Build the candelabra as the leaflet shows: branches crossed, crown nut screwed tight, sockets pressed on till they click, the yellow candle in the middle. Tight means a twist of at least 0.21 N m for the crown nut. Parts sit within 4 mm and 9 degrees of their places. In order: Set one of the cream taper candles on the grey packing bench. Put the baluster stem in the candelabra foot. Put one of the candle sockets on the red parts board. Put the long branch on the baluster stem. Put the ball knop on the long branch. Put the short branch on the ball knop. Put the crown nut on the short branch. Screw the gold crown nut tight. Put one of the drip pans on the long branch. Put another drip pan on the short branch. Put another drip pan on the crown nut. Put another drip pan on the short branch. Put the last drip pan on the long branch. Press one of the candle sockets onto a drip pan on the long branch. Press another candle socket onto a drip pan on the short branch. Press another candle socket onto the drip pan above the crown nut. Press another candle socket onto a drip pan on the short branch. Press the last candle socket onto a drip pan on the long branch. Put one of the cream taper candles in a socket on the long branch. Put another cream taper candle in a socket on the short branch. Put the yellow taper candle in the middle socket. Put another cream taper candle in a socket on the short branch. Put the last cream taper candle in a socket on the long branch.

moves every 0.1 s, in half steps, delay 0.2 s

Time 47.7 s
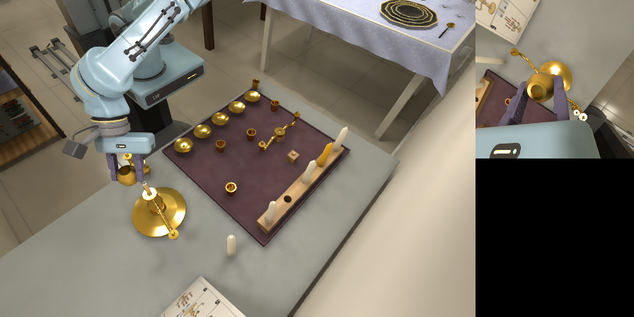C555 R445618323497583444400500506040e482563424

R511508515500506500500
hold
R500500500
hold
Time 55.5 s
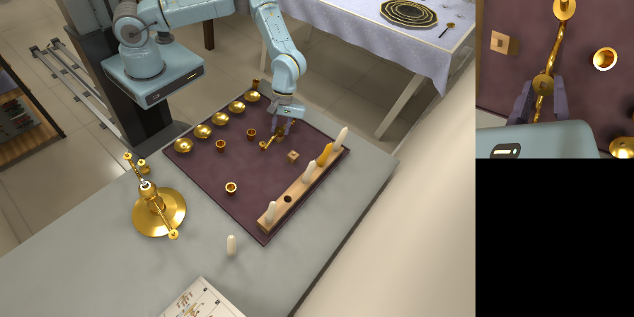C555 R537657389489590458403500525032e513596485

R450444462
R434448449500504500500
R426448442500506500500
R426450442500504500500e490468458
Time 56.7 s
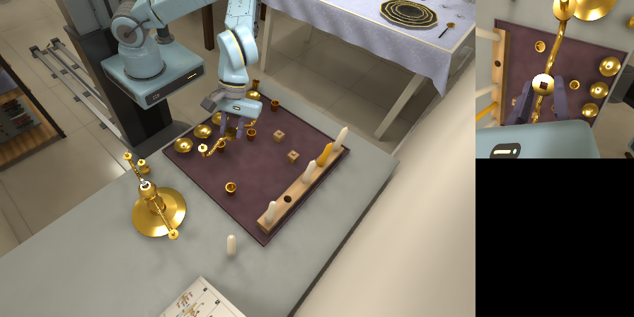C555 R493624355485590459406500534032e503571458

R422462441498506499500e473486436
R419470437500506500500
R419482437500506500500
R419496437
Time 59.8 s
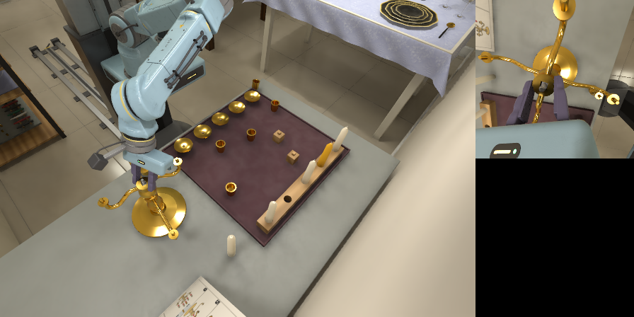C555 R447633325481590460410501544032e487574420

R499500502500500500514
R500500500
hold
R500492504
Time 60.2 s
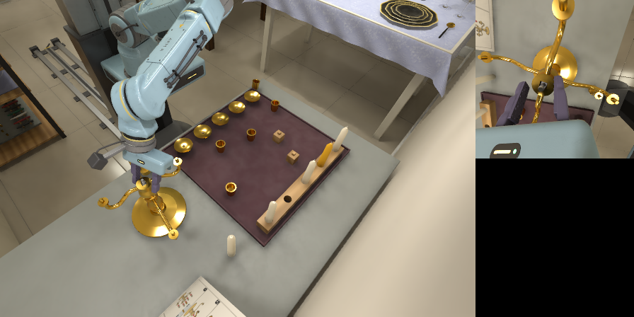C555 R447633325481590460410501544046e487574420

R499478513e506492513
R502464524
R503458537
R499464542500500500504
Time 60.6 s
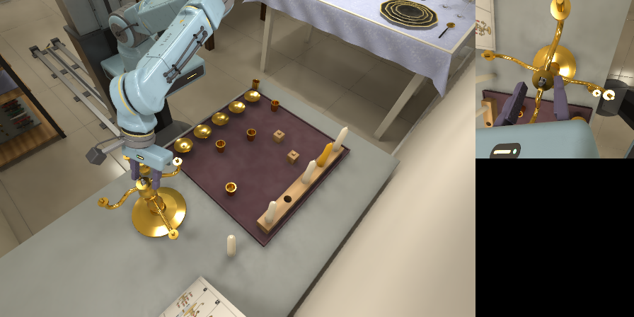C555 R447628328481590460410501544046e488571423

R494486538500502500500
R488506536
R485518539502502501497
R478528552502504501500
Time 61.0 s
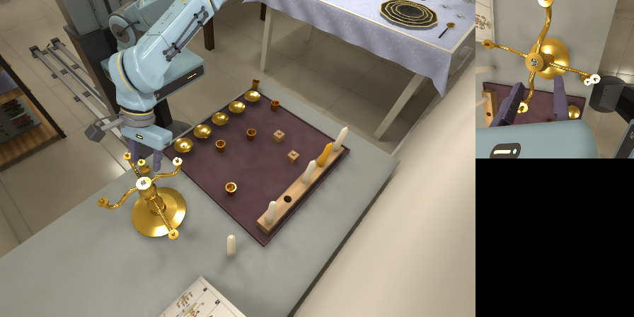C555 R446625337481590460410501544050e490567431

R472540569500506500500
R468550580500506500500
R467558582500506500500e518504532
R470564574
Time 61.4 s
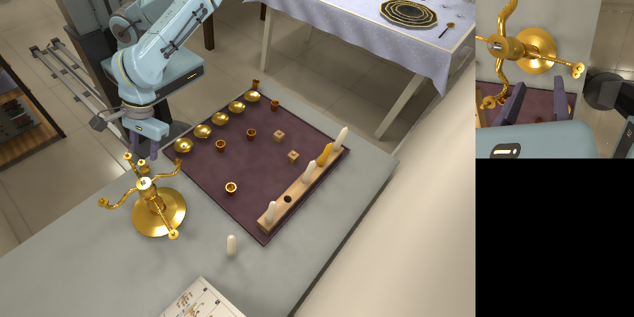C555 R440633352480590461412501547047e492565438

R473568565501502503500
R479562550
R489548530500502500500
R494530515
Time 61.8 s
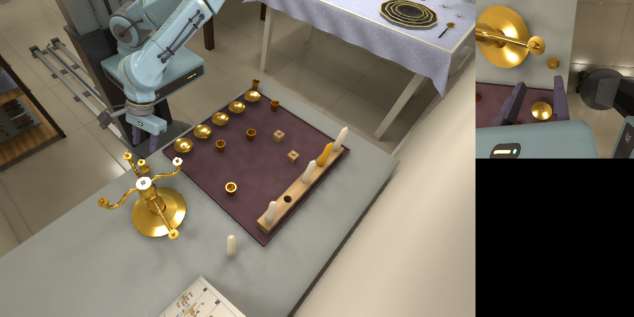C555 R435647366478590462413500549047e495567441

R498512506
hold
hold
hold
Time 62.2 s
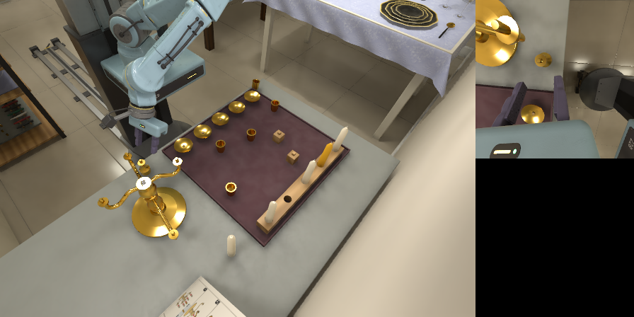C555 R434651368478590462413500550047e495568440

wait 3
R497516492
R493534485e503530469
R491548478e504540461
R491554478e501540458
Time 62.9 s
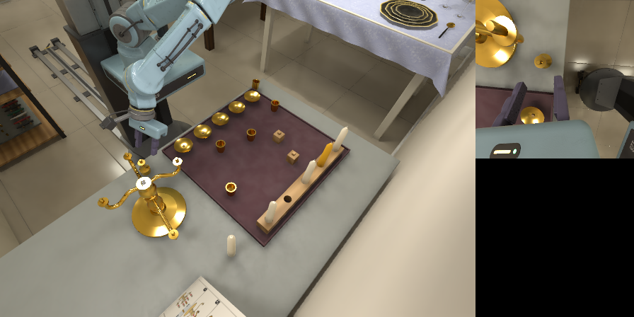C555 R433655366478590462413500550047e496571437

R489550479e500540460
R489542483e500536466
R492534486e499530474
R494528487500500500490e499524480
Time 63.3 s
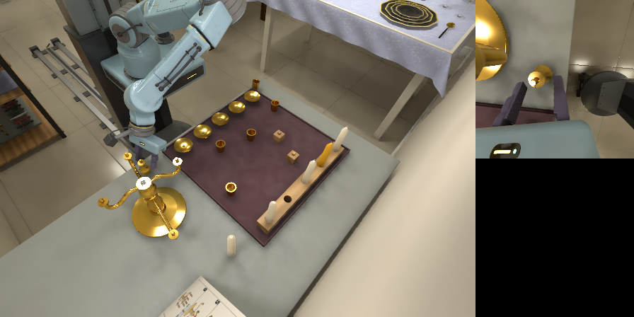C555 R431666361478590462413500550047e496580428

R499516491e500514489
R504504495500500500460e501504498
R505500498500500500463e500502500
R505500498
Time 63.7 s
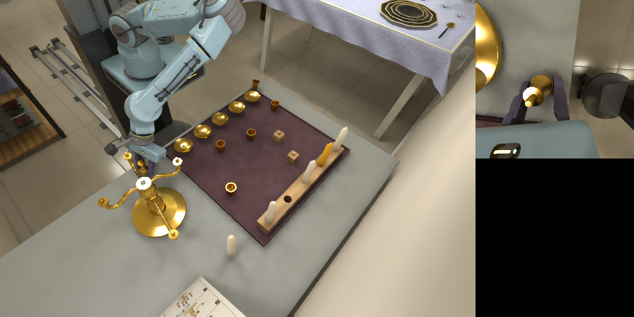C555 R431670359478590462413500550031e496583425

R503500499
hold
hold
R499480502
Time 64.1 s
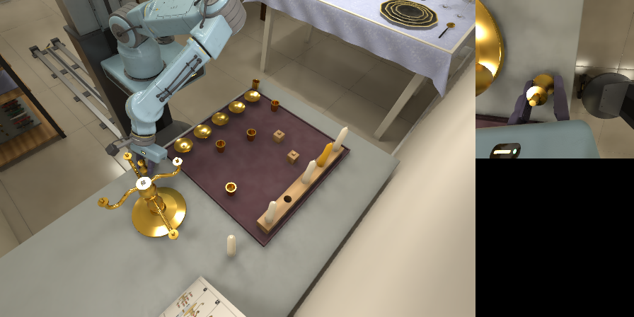C555 R431670359478590462413500550030e496583425

R500462504
R500460511500498500500
R499466515500496500500
R499462519500494500500e497472525
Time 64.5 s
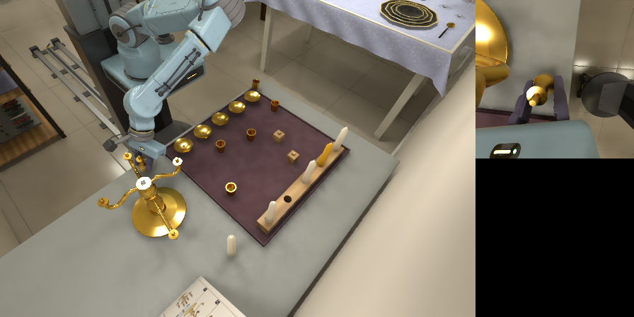C555 R431664360478590462413500549030e495578428

R501450526500492500500e499464536
R505430527500488500500e491444546
R507412520500486500500e484434554
R516404497500486500500e480442548
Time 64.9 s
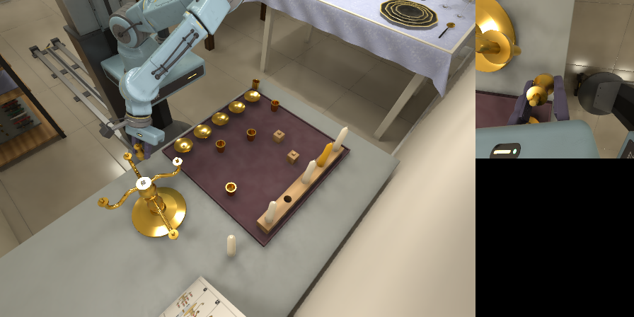C555 R432652365481590460410500543030e494569436

R524410471502486501500e482458530
R528422442502488501500e484478503
R529438423500492500500e488498476
R531454411500494500500e488510459
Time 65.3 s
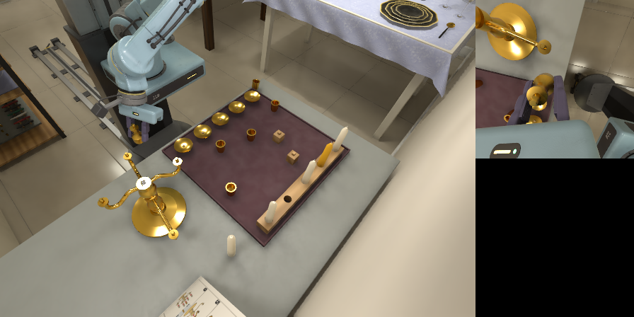C555 R436633360485590459406500534030e490559442

R532464405498494499500e486514448
R529470406498494499500e484516445
R528474414
R521480438500496500500
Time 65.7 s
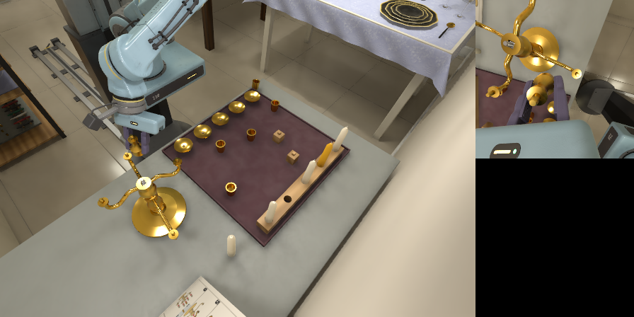C555 R443624340487590458404499530030e487562432

R513488460
R506494479
hold
hold
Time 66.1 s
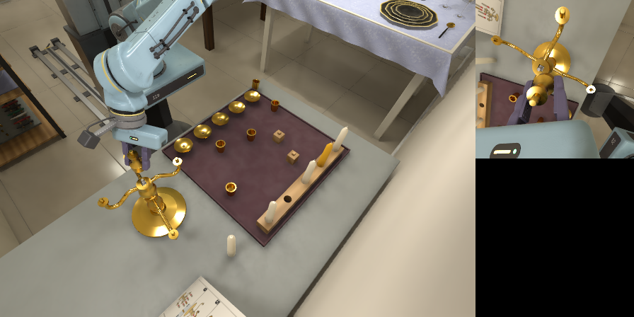C555 R446621330487590458404499528030e485564425

hold
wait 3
R506502485498500499500
R508508473
R507514477
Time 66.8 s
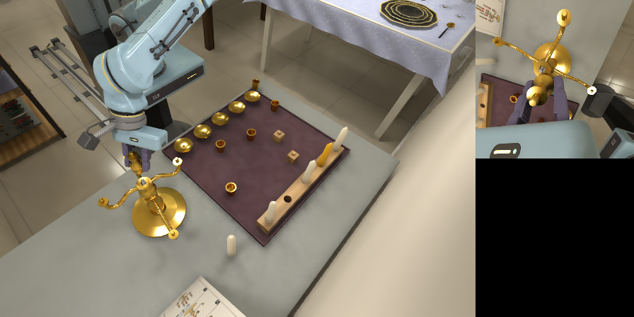C555 R446621329487590458404500528030e484565425

R502514488
R501516496
R501518498
R500516500
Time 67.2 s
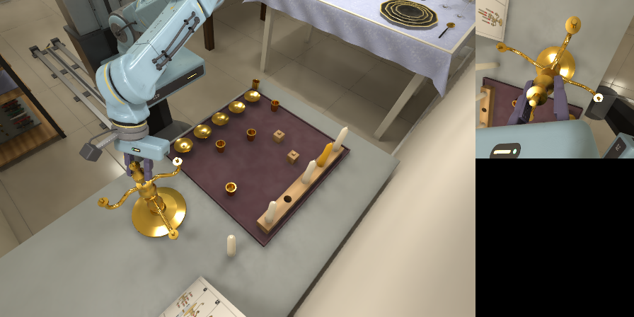C555 R447624325488590458404500528030e484568422

R500516500
hold
hold
hold
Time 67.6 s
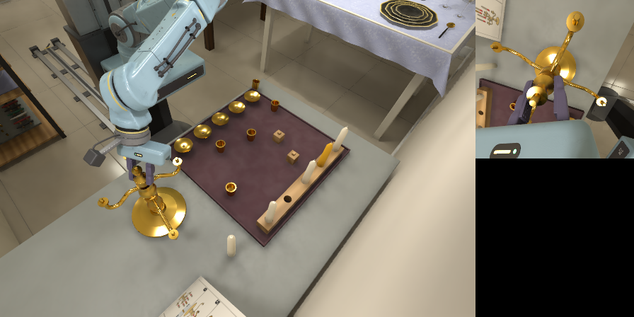C555 R447627325487590457404500528030e485569421

R501502503500508500500
R500502504500518500500
R502502505500530500500
R502502505500540500500
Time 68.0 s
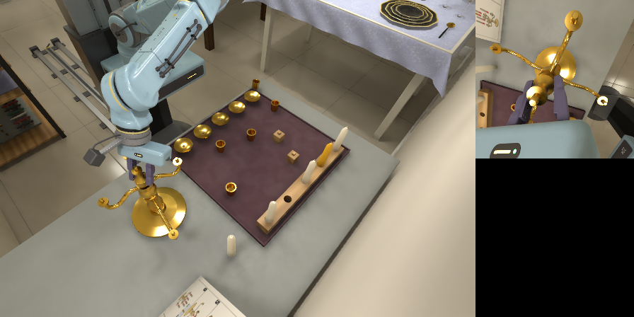C555 R447627325485590458406500534030e486570421

R502502505500544500500
R504502506500546500500
R504502506500546500500
R504502506500548500500
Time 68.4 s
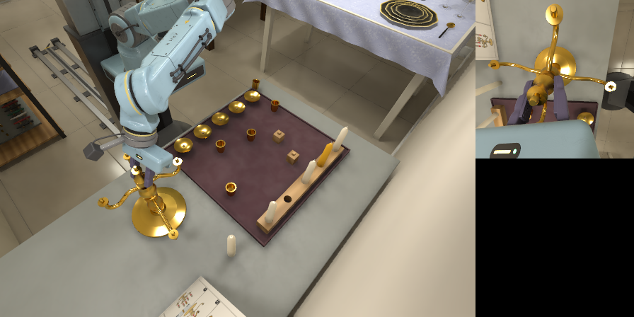C555 R447627326472590465422500562030e489576421

R504502506500548500500
R505502504500548500500
R505502504500548500500
R507502505500548500500
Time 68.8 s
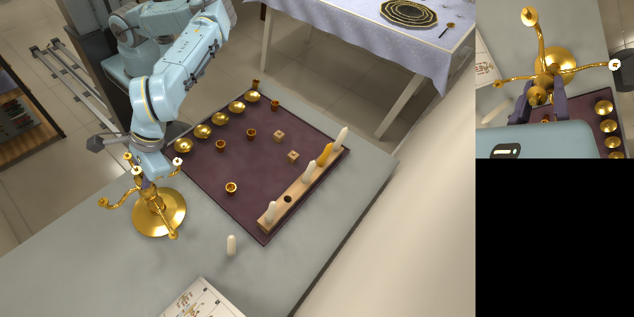C555 R448627327462590478449500586030e489581418

R507502503500548500500
R507502503500548500500
R506502502500548500500
R506502500500548500500
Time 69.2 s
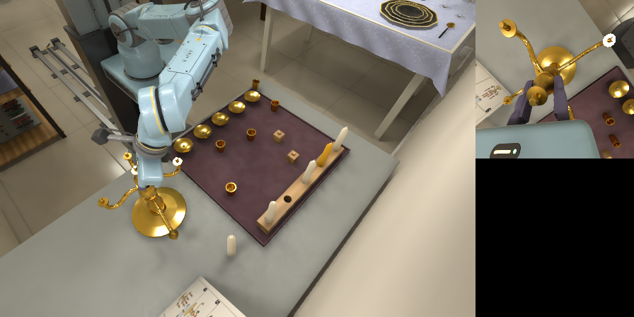C555 R449627328457590493483500598030e486584412

R506502500500548500500
R506502500500546500500
R507502498500546500500
R507502498500548500500
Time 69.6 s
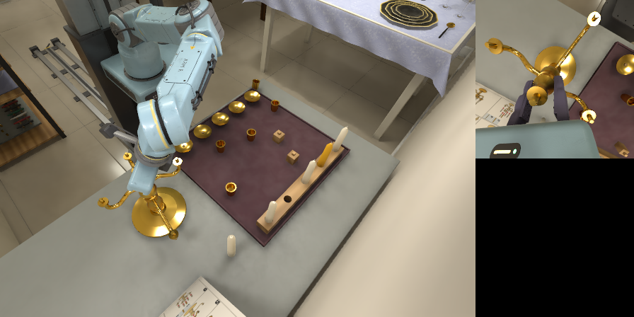C555 R451627328457590509519499598030e480584405

R507502498500548500500
R505502498500544500500
R505502498500534500500
R503502497500522500500
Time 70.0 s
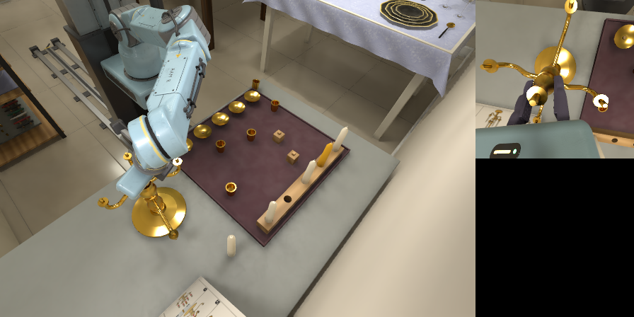C555 R452627328463590523551499586030e471584398

R503502499500512500500
hold
hold
R501502498500502500514
